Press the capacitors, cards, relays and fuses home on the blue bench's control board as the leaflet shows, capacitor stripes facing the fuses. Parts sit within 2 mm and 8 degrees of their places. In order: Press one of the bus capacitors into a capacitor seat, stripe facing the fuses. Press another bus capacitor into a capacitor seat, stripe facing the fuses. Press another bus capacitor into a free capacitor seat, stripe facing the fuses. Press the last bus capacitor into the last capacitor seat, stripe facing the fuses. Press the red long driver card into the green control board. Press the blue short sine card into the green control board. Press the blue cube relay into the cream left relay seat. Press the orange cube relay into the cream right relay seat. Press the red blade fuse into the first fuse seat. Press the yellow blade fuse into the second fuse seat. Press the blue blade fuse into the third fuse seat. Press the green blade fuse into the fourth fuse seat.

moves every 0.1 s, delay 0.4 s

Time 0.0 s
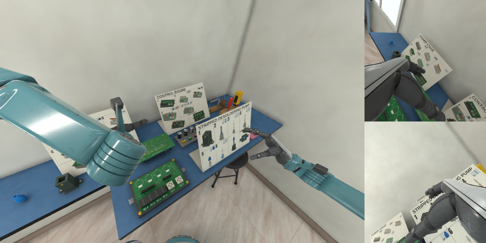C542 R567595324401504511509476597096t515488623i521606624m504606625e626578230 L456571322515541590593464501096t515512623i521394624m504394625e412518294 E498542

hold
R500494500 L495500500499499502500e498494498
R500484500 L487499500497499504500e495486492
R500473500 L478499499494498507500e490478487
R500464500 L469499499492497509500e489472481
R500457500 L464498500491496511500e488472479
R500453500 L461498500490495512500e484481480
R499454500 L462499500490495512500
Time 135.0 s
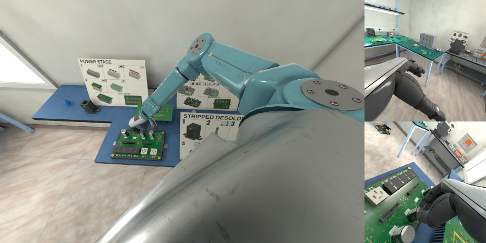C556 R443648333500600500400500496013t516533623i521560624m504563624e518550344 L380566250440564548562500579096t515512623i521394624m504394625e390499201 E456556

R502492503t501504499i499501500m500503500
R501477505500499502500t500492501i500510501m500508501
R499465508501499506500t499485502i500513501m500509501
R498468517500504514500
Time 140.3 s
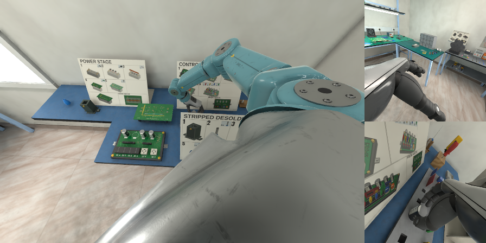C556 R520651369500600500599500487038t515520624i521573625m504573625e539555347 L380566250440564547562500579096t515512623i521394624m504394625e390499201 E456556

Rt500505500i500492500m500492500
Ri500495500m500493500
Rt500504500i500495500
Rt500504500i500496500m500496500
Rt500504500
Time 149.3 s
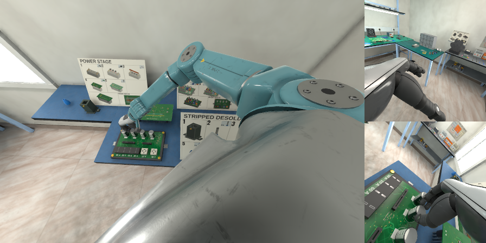C556 R431646333500600500401500515022t515528624i521566625m504565625e511554340 L380565250440564547562500579096t515512623i521394624m504394625e390499201 E456556

Rt502519492i499488495
Rt502518493i499489496
R501504500t501516494i499490497m501494498
R501507500t501514495i499491497m501495498
R501509500t501513495i499492497
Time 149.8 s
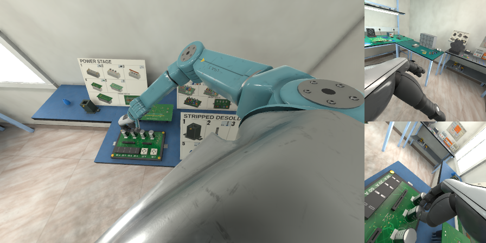C556 R431646333500600500401500515013t516535623i521562624m504563625e511554340 L380565250440564547562500579096t515512623i521394624m504394625e390499201 E456556

R501511500t501511496i500493497m500496498
R501513500t501510496i500494497
R501513500t501512496i499493498m500496498
R501512500t502516494i499491497m500494498
R501513500t502520493i499489497
Rt502521492i499489496m501494498
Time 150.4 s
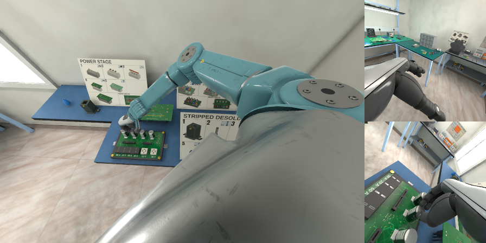C556 R430647334500600500401500515013t516534623i521562624m504563625e511554340 L380565250440564548562500579096t515512623i521394624m504394625e390499201 E456556

hold
Rt502520493
Ri500491497
R502511501t502519493m500495498
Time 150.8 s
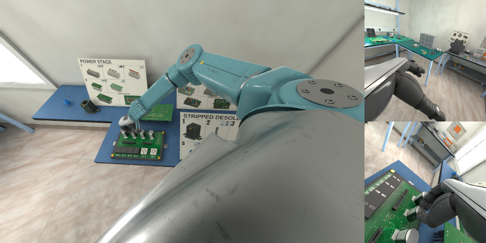C556 R430647334499600500401500516014t515533623i521561624m504562624e510555340 L380565250440564548562500579096t515512623i521394624m504394625e390499201 E456556

R502503501t502512496i500496498m500499499
R503492501t500498500i500505501m500506500
R509478503500505500500t500488502i500511502m500510501
R518468506500512499500t499485502i500511501m500509501
R531470510500516498500
R540473515499518497500i500503500
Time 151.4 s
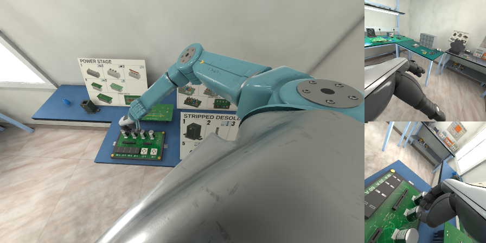C556 R431647333500600500401500515014t516534623i521562624m504563624e511555339 L381565250440564547562500579096t515512623i521394624m504394625e391499201 E456556

R546478518498519497500m500501500
R548482521498519497500
R549488524498519497500e540488505
R548491527498519497500
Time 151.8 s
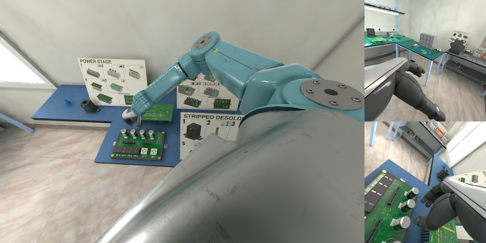C556 R441635337502600500406502533036t515522624i521573625m504573625e521549345 L380565250440564548562500579096t515512623i521394624m504394625e390499201 E456556

R548495528497519497500
R548499528497519498500
R549501528497519498500
R549503527497518498500
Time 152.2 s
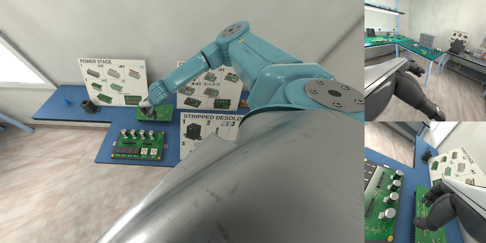C556 R461628346505600496419506558038t515521624i521573625m504573625e540544349 L380566250440564548562500579096t515512623i521394624m504394625e390499201 E456556

R550505525497517498500
R550507523498517499500
R551508520498516499500
R553510517498515498500
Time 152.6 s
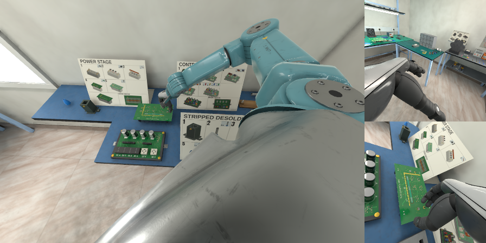C556 R483627358505599490439511578038t515521624i521573625m504573625e558542347 L380566250440564548562500579096t515512623i521394624m504394625e390499201 E456556

R554512513498514498500
R553514508498513499500
R553515504499512499500
R554516501499512499500
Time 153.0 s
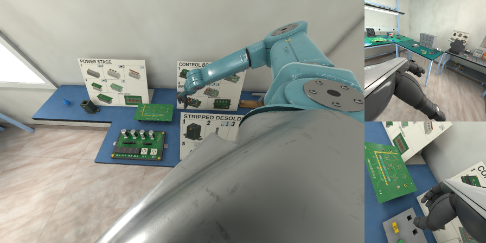C556 R505630367504599485460515590038t515521624i521573625m504573625e574542342 L380566250440564548562500579096t515512623i521394624m504394625e390499201 E456556

R553516498499511499500
R552517496499510499500
R550517494499510499500
R546516494500510499500
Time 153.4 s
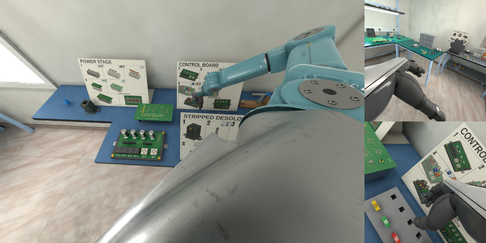C556 R528637370502598482478518596038t515521624i521573625m504573625e587542335 L380566250440564548562500579096t515512623i521394624m504394625e390499201 E456556

R537512495500510499500
R526509496500510499500
R514505498500507499500
hold
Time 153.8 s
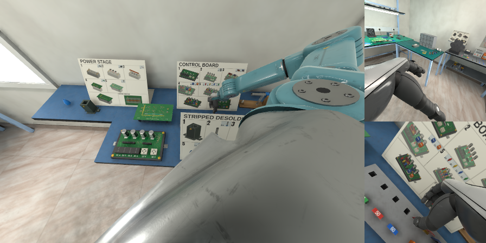C556 R550644368500598480494519598038t515521624i521573625m504573625e596541328 L380566250440564548562500579096t515512623i521394624m504394625e390499201 E456556

hold
hold
hold
hold
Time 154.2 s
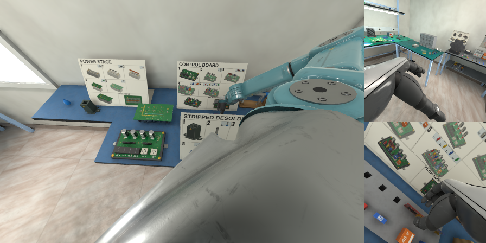C556 R559647367499598481506519598038t515521624i521573625m504573625e599540325 L380566250440564547562500579096t515512623i521394624m504394625e390499201 E456556

R499500500
hold
R499500500
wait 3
R501505500t500505500i500495500m500495500
R501511499t500510500i500489500m500489500
R501512499t501509499i500494499m500497499
R501510500t500499500i500499500m500499500
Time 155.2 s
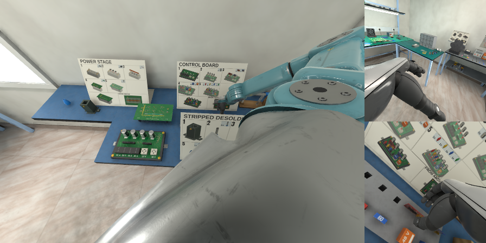C556 R559647367499598481506519598038t515521624i521573625m504573625e598540325 L380566250440564547562500579096t515512623i521394624m504394625e390499201 E456556

R500510501t500502500i500498500m500497500
R500510500t500501501m500496501
Rm500496500
Rt501507499i500495499m500497499
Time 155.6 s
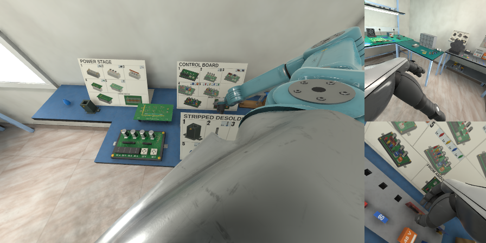C556 R559650366499598480506520598022t515528624i521565625m504566625e596541327 L380566250440564547562500579096t515512623i521394624m504394625e390499201 E456556

Rt502520494i499487496m500493497
Rt500504499i500498500m500498500
Rt499496501
Rt499491503i500506502m500498502
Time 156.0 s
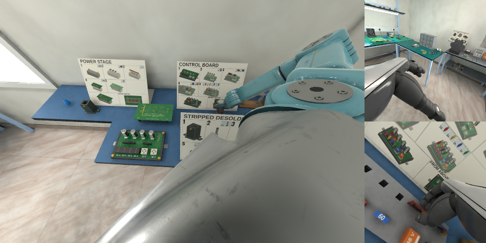C556 R559654366499598480506520598019t515529624i521563625m504564625e594543329 L380566250440564547562500579096t515512623i521394624m504394625e390499201 E456556

Rm500496501
Rm500495500
Rm500494499
Rm500494500
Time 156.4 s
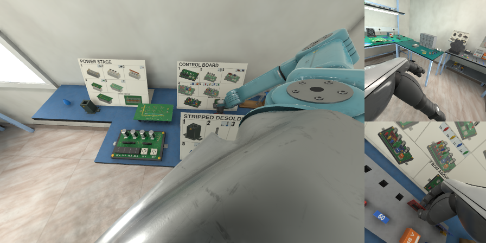C556 R559654366499598481506519598007t516537623i521559625m504560625e594543329 L380566250440564547562500579096t515512623i521394624m504394625e390499201 E456556

R500501500t500504500i500499500m500500499
Rt500508498i500496499m500500499
Rt501511497i500493498m500499498
Rt501510497i500493498m500497499
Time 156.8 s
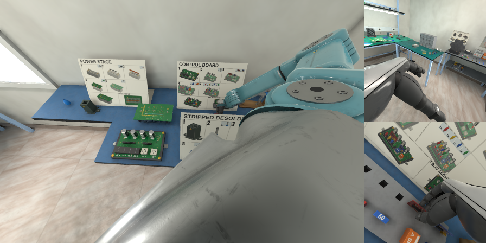C556 R559654366499598481506519598011t515532625i521562625m504555625e594543329 L380566250440564547562500579096t515512623i521394624m504394625e390499201 E456556

hold
Rt500505499
R500499500m501495499
R500494500t500505498m501495498
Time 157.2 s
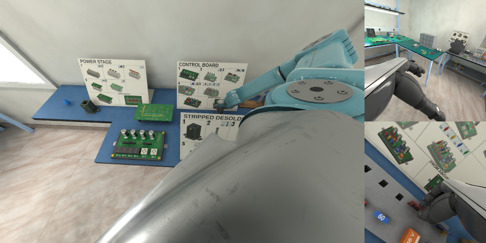C556 R559654366499598481506519598003t515538623i521558624m504553624e594543329 L380566250440564547562500579096t515512623i521394624m504394625e390499201 E456556

R500487501t500506498i500498500
R500480500499500501500m500495498
R501476499
R500476500i500496499
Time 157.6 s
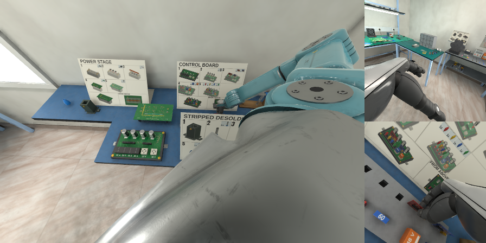C556 R559654366499598481506519598000t516540623i521554623m504554625e594543329 L380566250440564547562500579096t515512623i521394624m504394625e390499201 E456556

R500479500t500506498
R500488500
R500496500m500496498
hold
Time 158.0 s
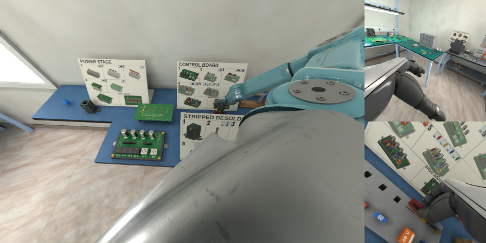C556 R559646366498598480505520598000t516540623i521555624m504552625e599539324 L380566250440564547562500579096t515512623i521394624m504394625e390499201 E456556

hold
R490494500500499500500
R478487499
R465483499501498500500
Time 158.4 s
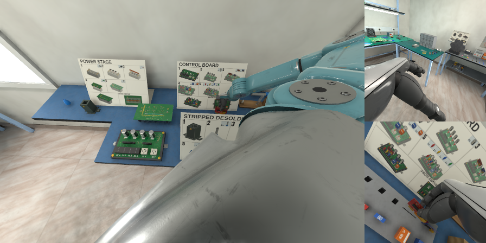C556 R559640366498598480505520598000t516540623i521554624m504552625e602537321 L380566250440564547562500579096t515512623i521394624m504394625e390499201 E456556

R456482498
R449482496501498500500
R447483493
R446486491500498501500
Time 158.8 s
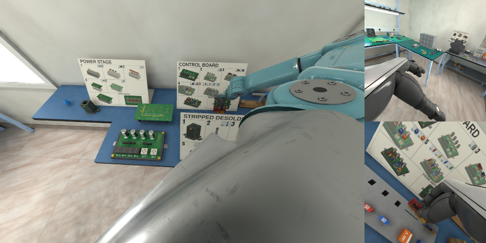C556 R555638366498598480504520598000t516540623i521554624m504551625e601538322 L380566250440564547562500579096t515512623i521394624m504394625e390499201 E456556

R446488489
R447491487501499500500
R447493485501498500500
R447496483501498501500
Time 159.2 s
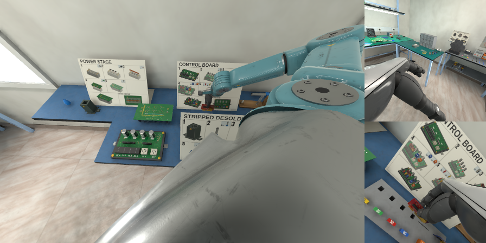C556 R534630365499598481502519598000t516540623i521554624m504551625e594540329 L380566250440564547562500579096t515512623i521394624m504394625e390499201 E456556

R447498481e453508520
R448499480501499501500e449507517
R448500480501498501500
R448502479501498501500
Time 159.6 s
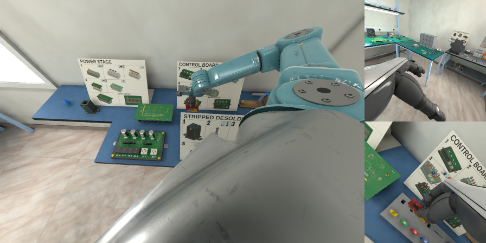C556 R511626359499598482499518598000t516540623i521554624m504551625e579544339 L380566250440564547562500579096t515512623i521394624m504394625e390499201 E456556

R449503478501498501500
R450504477i499496498
R450506477501498501500
R450508477
